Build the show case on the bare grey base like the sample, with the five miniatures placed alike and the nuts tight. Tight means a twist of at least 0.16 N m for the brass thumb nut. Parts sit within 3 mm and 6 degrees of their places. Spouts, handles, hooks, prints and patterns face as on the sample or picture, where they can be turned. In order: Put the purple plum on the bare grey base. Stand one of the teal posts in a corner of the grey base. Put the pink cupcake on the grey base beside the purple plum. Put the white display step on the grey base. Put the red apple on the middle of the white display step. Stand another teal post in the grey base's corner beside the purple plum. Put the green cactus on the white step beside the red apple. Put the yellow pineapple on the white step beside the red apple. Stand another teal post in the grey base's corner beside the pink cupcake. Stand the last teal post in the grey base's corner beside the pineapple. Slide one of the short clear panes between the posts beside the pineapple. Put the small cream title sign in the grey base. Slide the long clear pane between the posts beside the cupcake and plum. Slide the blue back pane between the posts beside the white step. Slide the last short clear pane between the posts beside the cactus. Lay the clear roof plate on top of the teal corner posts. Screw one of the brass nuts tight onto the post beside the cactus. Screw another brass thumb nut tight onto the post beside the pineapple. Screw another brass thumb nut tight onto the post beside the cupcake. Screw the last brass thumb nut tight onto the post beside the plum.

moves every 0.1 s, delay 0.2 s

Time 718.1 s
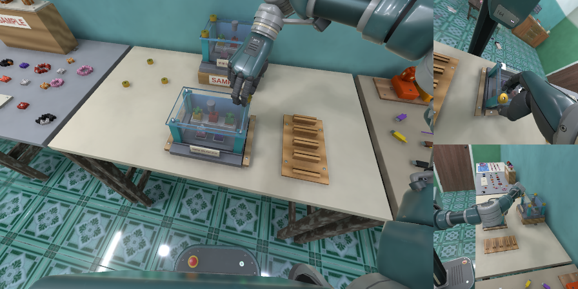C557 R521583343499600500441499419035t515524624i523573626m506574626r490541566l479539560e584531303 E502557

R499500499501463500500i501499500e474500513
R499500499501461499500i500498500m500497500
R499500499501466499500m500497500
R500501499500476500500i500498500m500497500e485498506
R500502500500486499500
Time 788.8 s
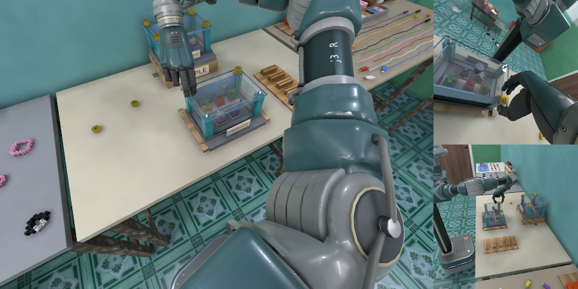C557 R481583352500600500527500404033t515523624i524572626m506571625r490541566l479540559e543526340 E459557

R500499499501467500500
R500501499501478500500
R500502498500488500500e495498500
R500501499500495500500
hold
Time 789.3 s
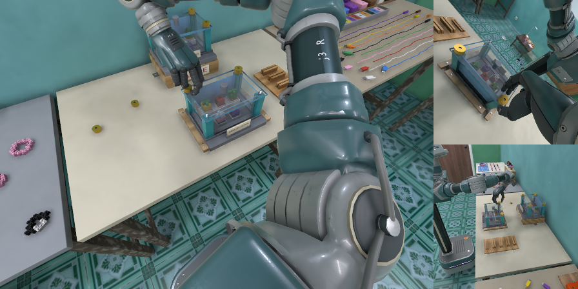C557 R481583352500600500575500434032t515523624i524570625m506570625r490541566l479540559e535525340 E459557

hold
R499500498500500500500t500503500i500497500m500497500
R498500498t500508500i500491500m500491500
Rt500502500i500498500m500499500
Rt501511497i499494498m500495498r500500499l500500499
Rt502521493i499491497m500491496r500500497l500500497
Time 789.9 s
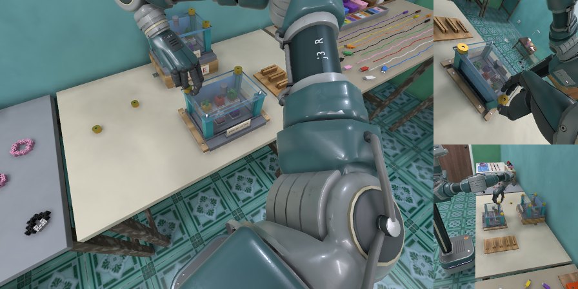C557 R481583352500600500577500436026t515526624i524567626m506567625r490541566l479540559e534524340 E459557

R500500499500502500500t503529489i498486495m499486494
R501499498500505500500t503526490i499488496r500500497
R501499498500508500500r500500497l501501498
R500499498501511500500l501501498
R500499498500514500500r500500497l501501498
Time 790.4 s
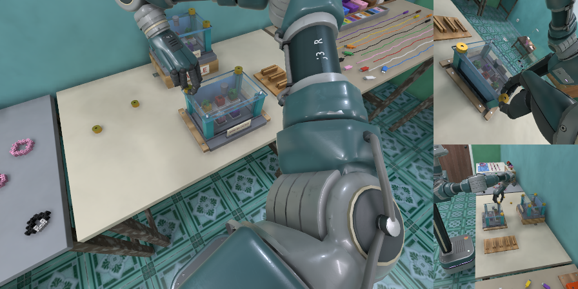C557 R481583352500600500575500433016t514532623i523562624m505563624r490541563l478540556e535525340 E459557

R500499498500516500500m500487495l500500498
R500500498500516500500r500501497l500500498e505501500
R499500498500516500500
R499499498500517500500t505525490i498491497r500501498l500501498
R499500498500516500500
